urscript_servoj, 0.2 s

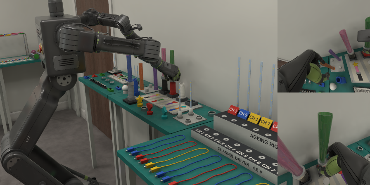R joints 77 12 -101 81 29 -67 137, 608 33 862, 32 43 -84, 81 -59 0, 23, tips 15 20 124, 15 73 125, 7 43 73, -10 40 64, -22 39 58. L joints 96 46 -96 119 57 -96 103, 478 200 986, 0 0 -100, -86 -51 0, 20, tips 15 -22 124, 15 -72 125, 7 -44 74, -10 -40 66, -21 -39 60. Torso joints 415. Base. Camera -183 -1518 1352, 34 89 -31, 93 -37 -6
servoj([1.3438, 0.2061, -1.7570, 1.4179, 0.5055, -1.1740, 2.3827]) # right
rq_move(193) # right
set_thumb([0.015, 0.020, 0.124]) # right
set_index([0.015, 0.073, 0.125]) # right
set_middle([0.007, 0.043, 0.073]) # right
set_ring([-0.010, 0.040, 0.064]) # right
set_little([-0.022, 0.039, 0.058]) # right
servoj([1.6794, 0.7963, -1.6675, 2.0834, 0.9982, -1.6735, 1.7986]) # left
rq_move(201) # left
set_thumb([0.015, -0.022, 0.124]) # left
set_index([0.015, -0.072, 0.125]) # left
set_middle([0.007, -0.044, 0.074]) # left
set_ring([-0.010, -0.040, 0.066]) # left
set_little([-0.021, -0.039, 0.060]) # left
set_torso([0.415])
set_base([0.000, 0.000, 0.0000])

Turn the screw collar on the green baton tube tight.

servoj([1.4020, 0.3294, -1.8262, 1.4095, 0.6511, -0.7181, 2.0036]) # right
rq_move(192) # right
set_middle([0.007, 0.044, 0.074]) # right
set_ring([-0.010, 0.040, 0.066]) # right
set_little([-0.021, 0.039, 0.058]) # right
servoj([1.6774, 0.7993, -1.6689, 2.0839, 0.9955, -1.6705, 1.7977]) # left
set_index([0.016, -0.071, 0.125]) # left
set_ring([-0.010, -0.041, 0.066]) # left
set_base([0.000, 0.000, -0.0002])
